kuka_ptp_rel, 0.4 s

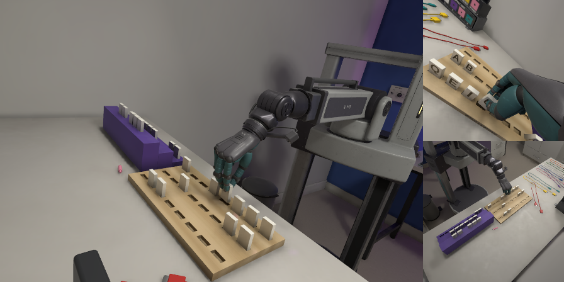R joints 17 89 23 -1 -49 2, 648 -167 888, 4 -2 -100, 95 -31 4, 5, tips 15 38 121, 23 59 122, 6 57 123, -8 29 71, -17 30 61. Torso joints 596. Base. Camera 1192 92 1200, -81 -49 -33, -56 81 17

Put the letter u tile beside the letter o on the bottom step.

PTP_REL {A1 5.78, A2 7.24, A3 -1.5, A4 5.38, A5 -5.68, A6 -7.08}
GRIP(0.0)
SET_ring({ring_x 0.1, ring_y -0.5, ring_z -3.4})
SET_little({little_x 0.4, little_y 0.0, little_z -1.0})
